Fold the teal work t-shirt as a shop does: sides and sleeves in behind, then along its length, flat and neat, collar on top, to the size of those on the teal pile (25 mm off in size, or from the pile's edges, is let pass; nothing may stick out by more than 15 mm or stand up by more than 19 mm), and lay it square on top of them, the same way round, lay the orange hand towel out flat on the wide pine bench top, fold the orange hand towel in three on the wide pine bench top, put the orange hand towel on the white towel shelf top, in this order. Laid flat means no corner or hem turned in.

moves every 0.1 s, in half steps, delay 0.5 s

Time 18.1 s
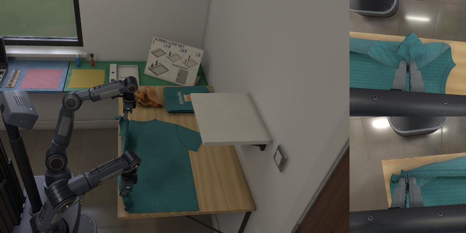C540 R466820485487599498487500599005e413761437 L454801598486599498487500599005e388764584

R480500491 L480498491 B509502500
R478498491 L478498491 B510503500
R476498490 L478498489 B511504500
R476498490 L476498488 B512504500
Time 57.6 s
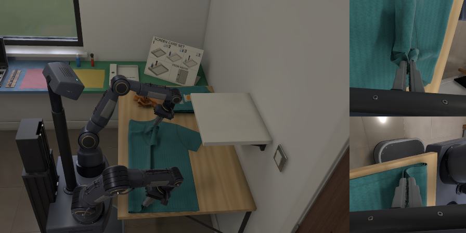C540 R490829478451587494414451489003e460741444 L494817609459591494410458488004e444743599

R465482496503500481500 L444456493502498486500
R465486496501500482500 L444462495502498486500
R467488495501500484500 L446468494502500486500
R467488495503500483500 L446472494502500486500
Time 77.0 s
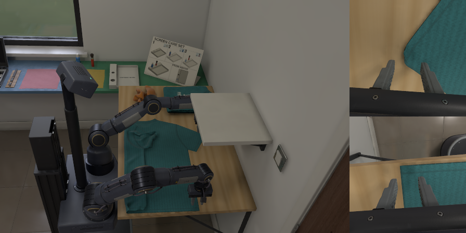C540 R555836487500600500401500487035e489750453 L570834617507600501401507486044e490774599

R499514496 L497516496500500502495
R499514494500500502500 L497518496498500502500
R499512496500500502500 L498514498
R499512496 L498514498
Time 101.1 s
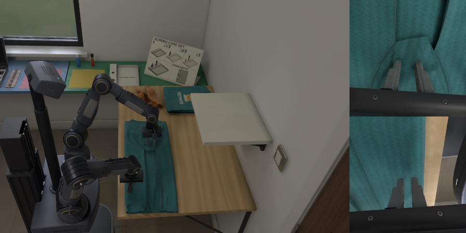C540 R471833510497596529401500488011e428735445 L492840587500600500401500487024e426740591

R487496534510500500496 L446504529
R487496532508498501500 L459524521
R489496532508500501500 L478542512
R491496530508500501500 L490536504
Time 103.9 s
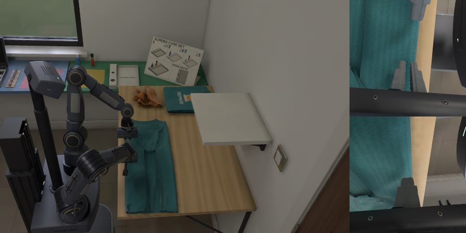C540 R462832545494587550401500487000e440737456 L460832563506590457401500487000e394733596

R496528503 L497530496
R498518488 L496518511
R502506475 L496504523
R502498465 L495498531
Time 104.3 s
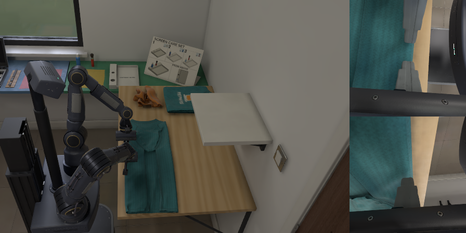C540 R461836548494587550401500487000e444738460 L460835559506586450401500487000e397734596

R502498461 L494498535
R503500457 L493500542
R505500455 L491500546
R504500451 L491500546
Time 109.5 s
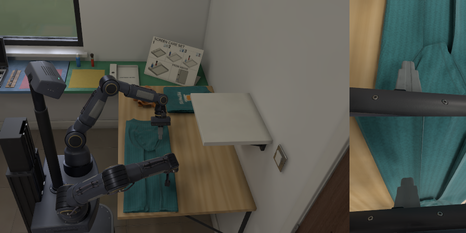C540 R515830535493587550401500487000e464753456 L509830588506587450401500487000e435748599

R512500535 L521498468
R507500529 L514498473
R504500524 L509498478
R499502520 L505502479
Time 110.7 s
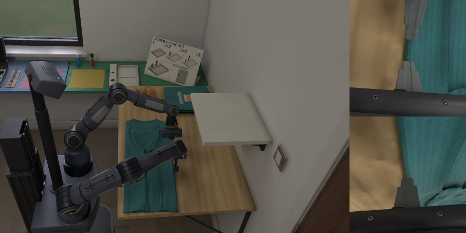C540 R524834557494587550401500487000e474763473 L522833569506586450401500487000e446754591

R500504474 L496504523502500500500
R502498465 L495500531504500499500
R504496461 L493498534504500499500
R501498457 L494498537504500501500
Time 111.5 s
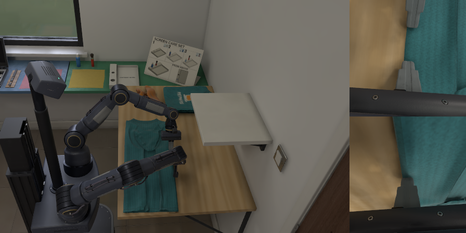C540 R524840551494586550401500487000e475764470 L522840574507587452401500487000e447755593

R505498441 L493500554506500501500
R506498438 L491500558504500501500
R506500436 L491500558504500501500
R505500432 L490500562506500501500
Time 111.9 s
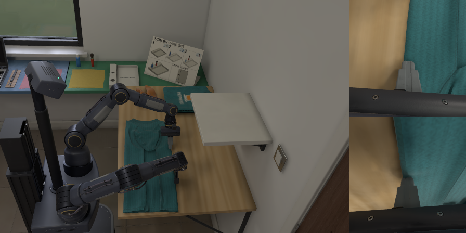C540 R525840540494586550401500487000e473762462 L521840584506589454401500487000e446756596

R503498433 L490498562508500501500
R505498430 L490498564508500501500
R507500430 L490500564508500501500
R505500432 L490500562508500501500
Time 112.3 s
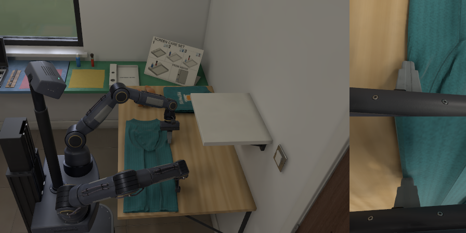C540 R527840527494586550401500487000e471761454 L519840597505590458401500487000e446758599

R505498430 L490500564508500501500
R506498434 L490500560508500501500
R506500434 L490500562508500501500
R504498439 L491498558508500501500
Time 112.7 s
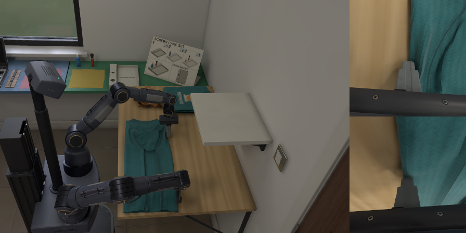C540 R528840512494586550401500487000e468761446 L517840611505593463401500487000e446760603

R507498440 L491500556508500501500
R505498444 L492500550506500501500
R504500447 L492500550506500501500
R502500451 L491500546506500501500
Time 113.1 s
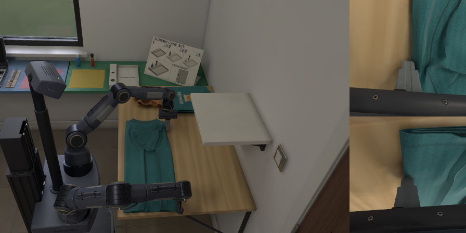C540 R530840499494586550401500487000e466761440 L516840623504595468401500487000e446763606

R503496457 L492496540
R501484469 L493484521502500500500
R501470482 L493470507
R499456492 L494454499
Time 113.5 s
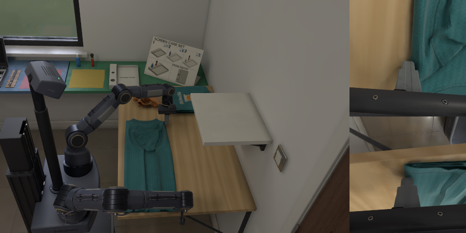C540 R531840485494586550401500487000e464762434 L514840637503596473401500487000e448768610

R498450498 L498448498
R498466500 L498466498
hold
hold
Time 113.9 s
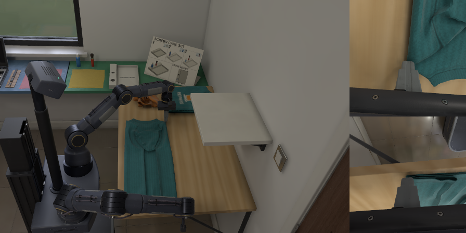C540 R532837478494586550401500487000e462761432 L513837642503597475401500487000e447769612

hold
L498498498
hold
hold
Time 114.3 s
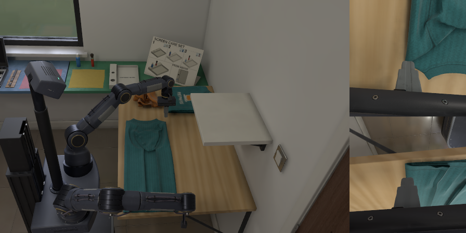C540 R532830478494587550401500487000e461759433 L513830642503597476401500487000e447768611

L498498498
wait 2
R485498508499504504510 L495498483505506503510
R473498519500508510508 L494498464507512507508
R465498522498512512500 L495496454508516509500
R463498524498514514510 L495498454508518509510
R460496527498514514500 L494498450510518511500
R456498529499514516507 L493498446510520511508
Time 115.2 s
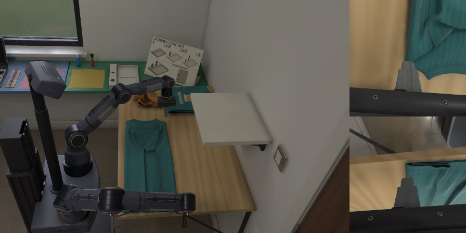C540 R531830478493587549401499489000e460759433 L512831641502597476401499488000e447767610

R456498529497514517500 L495498442510522513500
R454498532497516517511 L495498442512522512504
R453498534497516519500 L494498438512524512500
R449496535499516520505 L494496436512524514505
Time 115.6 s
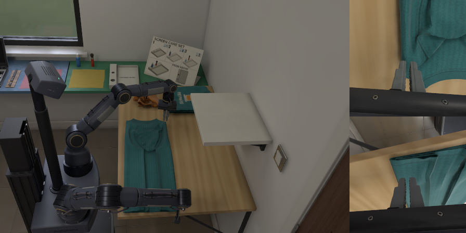C540 R523830484489586549401488498006e457755434 L511830631492598483400492501010e448762603

R449496535499518520500 L493496434512524514500
R449498537497518521505 L493496432512524514505
R445498537497518521500 L493498430512526514500
R443498538497518521505 L497498430512528514504
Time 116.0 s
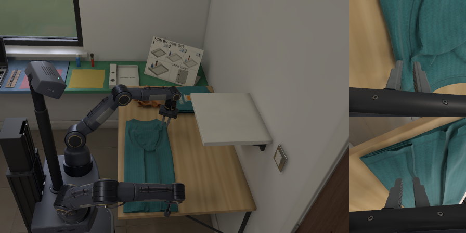C540 R513830491483586549404475511018e454751437 L511830617481598494403482517018e449758594

R445496537497520521500 L495496432513526516500
R446496539497520521504 L495496430513526516505
R448496539497518521500 L495496434512524514500
R446496539498518523505 L495496432512526514505
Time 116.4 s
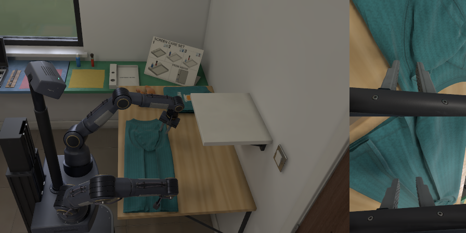C540 R502830499477583551411461524028e451748439 L510830603471595508410470533028e451757583

R449498537497518521500 L497496434510526515500
R449498537497518519504 L498496436510524515504
R451496536497516519500 L496496440512524512500
R453496534499516518504 L497496442512522512503
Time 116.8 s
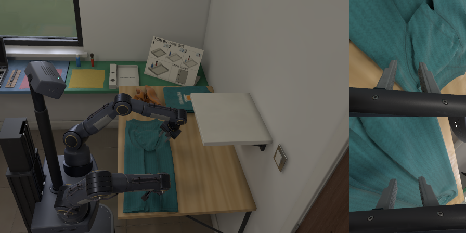C540 R490829508471580553423448538037e448745441 L509829588463590524423456546037e454758572

R454496532499516518500 L497496444510520513500
R458496531499514516503 L497496446510520513503
R460498531498512514500 L498496450508520511500
R464498528498512514500 L499498454508518509503
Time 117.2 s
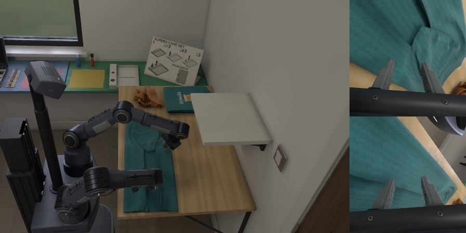C540 R480829516467577555438439548045e446743443 L509829574460583539438444555046e456760560

R467498524498512512500 L498498460508516509500
R471498521498510511500 L498496464508514509500
R482498513499506506500 L499496480505508503500
R493498505500502502503
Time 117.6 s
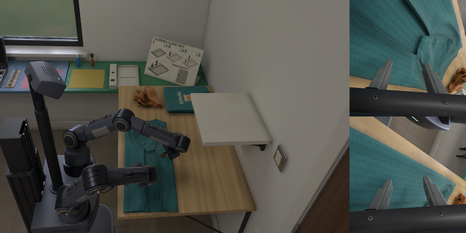C540 R471828523463573558452432555052e445742444 L508828561460576552452435559052e458765550

hold
hold
hold
hold
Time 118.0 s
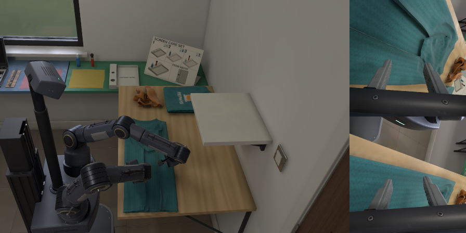C540 R465828527462571559461430560052e444741445 L509827554461571559461429559055e458769543

hold
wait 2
R498500502 L499500504
hold
R498498502
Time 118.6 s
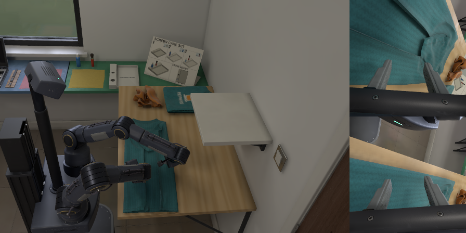C540 R465828527462571560462429559055e444741445 L509827554462571559461430559055e458768544

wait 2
B500500499
B501498492
B504495478
B507492462
B510490449
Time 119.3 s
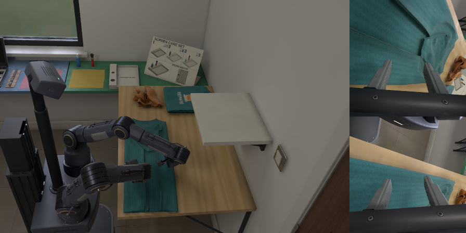C540 R465828527462571560462429559055e444741445 L509828554462571559461430559055e458768544

B511487440
B512485433
B512485432
B512486433
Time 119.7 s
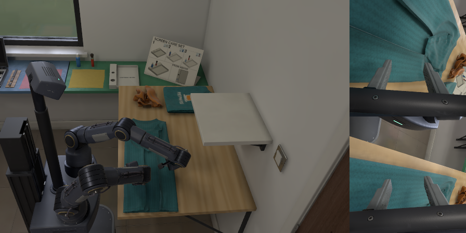C540 R468828520466571562466429562055e441741440 L513828545466571561465430562055e462768537

B511487438
B509489448
B507492461
B504495476
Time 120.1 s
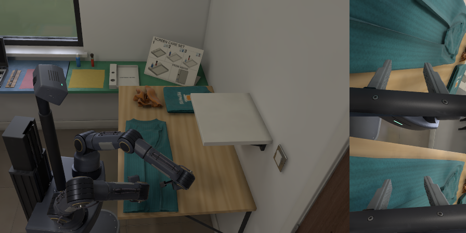C540 R473828498479571568478429567055e431741424 L522828513478571567478430567055e471768516

hold
hold
hold
hold
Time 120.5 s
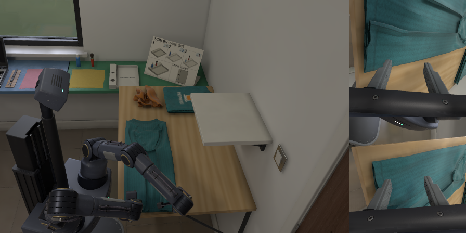C540 R473828479490571570489429570055e421741413 L524828486489571570489429570055e474768497

hold
hold
R500510498500500500503 L499510496500500500503
R499522492500500500505 L500522490500500500505
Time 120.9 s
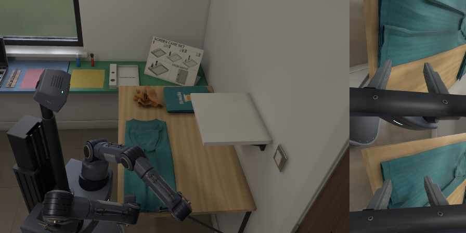C540 R473828478491571570490429570055e419741413 L524828484490571570490430570055e474768496

R500530488 L502528486
R500530488500500500504 L501530484500500500509
R500532490 L500532486
R501532492 L500532490
R499532496 L499532494
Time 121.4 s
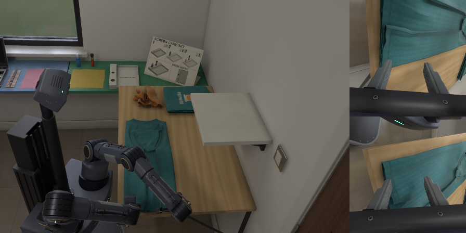C540 R473831477491571570491429570061e421742412 L525830483490571570490429570055e475770494

R498530498 L499532496
R498528500 L498528500
R500524502 L498526502498500500503
R498522502 L498524502
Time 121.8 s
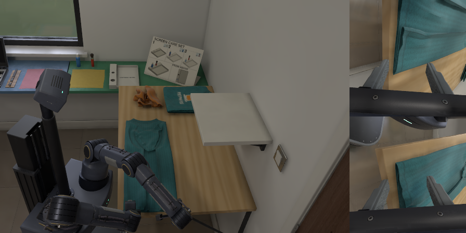C540 R474838474491570570491429570065e425745410 L525837479490571570490429570064e476776492

R498518502 L498520502
R498514502 L498516502
R500512502 L498512502
hold
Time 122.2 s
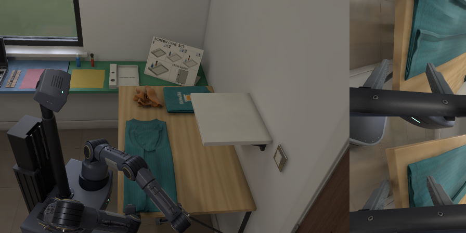C540 R474844474491570570491429570065e429748408 L525844479490571570490430570064e477779491

R500502500 L500502500
R499502496 L499500496
R500502490 L501500492
R501500484 L500500488
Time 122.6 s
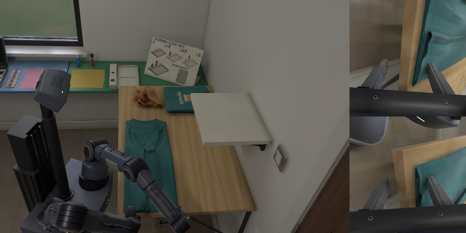C540 R474848474491570570491429570065e432750407 L525848479490571570490430570067e478781490

R501500482 L502500486
R501502480 L501500484
R503502479 L501500484
R503500479 L499500484
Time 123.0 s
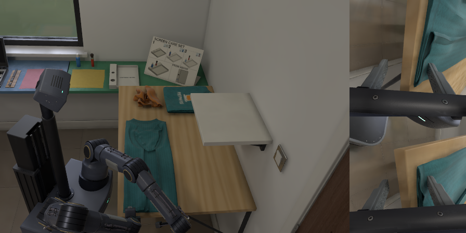C540 R474848473491570571491429569066e431750407 L525848478490571570490429570067e478783489

R503500479 L501500484
R501502482 L500500486e491528481
R500502486 L500500490e482524477
L499500492500502498500
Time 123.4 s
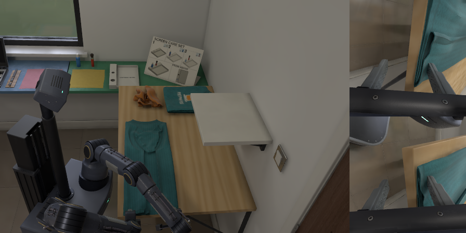C540 R474848469491570571491428569066e430750406 L526848474490571570490429570067e478787488

hold
R500500500
hold
hold
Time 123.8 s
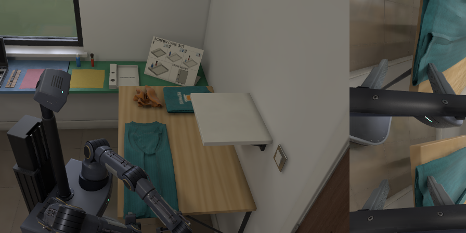C540 R475848465491570571490429569066e429750405 L526848471490571570490429570067e477792484

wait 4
R498494500 L498492502
R499486504498502500492 L497484507498500500489e489490492
R496484523 L495482521
R492486540500500498483 L494484535500500500481
R494490539 L494488539
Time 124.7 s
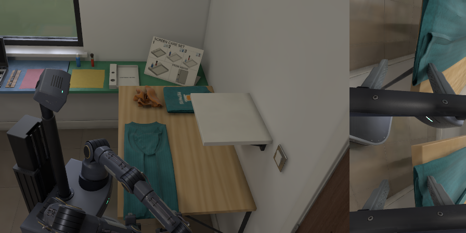C540 R475848465491570571490429569065e429750404 L526848471491571570490429570067e476793483

R496490527500500500491 L497492529500500500483
R498488514 L496488513
R498484502500500500490 L498482500500500498490
R499482496 L499482496
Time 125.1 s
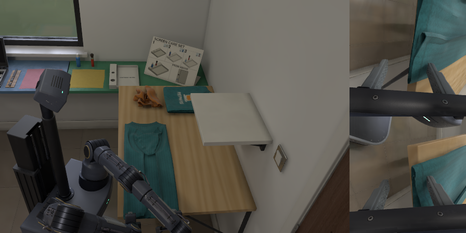C540 R474846468491570570491429570052e428748406 L526845473491571570491430570062e473786483

R499484496500500500490 L499484496500500500491
R501492494500500500492 L499492496500500500490
R499498496500500500492 L499500496500500500494
R499504496 L499504496
